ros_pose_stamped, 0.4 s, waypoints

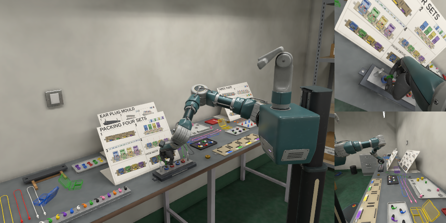R 549 -156 60, 3 -3 -100, 58 -81 4, 2, tips 17 34 106, 18 58 107, 7 45 63, -10 43 56, -22 41 51. Base. Camera 542 991 668, -1 -96 -27, -100 2 -5
pose: {position: {x: 0.5493, y: -0.1556, z: 0.0604}, orientation: {x: 0.952, y: 0.304, z: 0.010, w: 0.019}}
gripper: {position: 0.0022}
thumb: {thumb_x: 0.0173, thumb_y: 0.0341, thumb_z: 0.1058}
index: {index_x: 0.0184, index_y: 0.0576, index_z: 0.1073}
middle: {middle_x: 0.0067, middle_y: 0.0450, middle_z: 0.0627}
ring: {ring_x: -0.0099, ring_y: 0.0433, ring_z: 0.0558}
little: {little_x: -0.0217, little_y: 0.0415, little_z: 0.0511}
base: {forward: 0.0000, left: 0.0000, turn_left: 0.000}

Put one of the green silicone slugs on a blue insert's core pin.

pose: {position: {x: 0.5489, y: -0.1548, z: 0.0530}, orientation: {x: 0.953, y: 0.304, z: 0.010, w: 0.019}}
gripper: {position: 0.0006}
thumb: {thumb_x: 0.0181, thumb_y: 0.0383, thumb_z: 0.1035}
index: {index_x: 0.0195, index_y: 0.0522, index_z: 0.1045}
ring: {ring_x: -0.0100, ring_y: 0.0427, ring_z: 0.0559}
little: {little_x: -0.0212, little_y: 0.0410, little_z: 0.0515}
base: {forward: 0.0001, left: 0.0001, turn_left: 0.000}
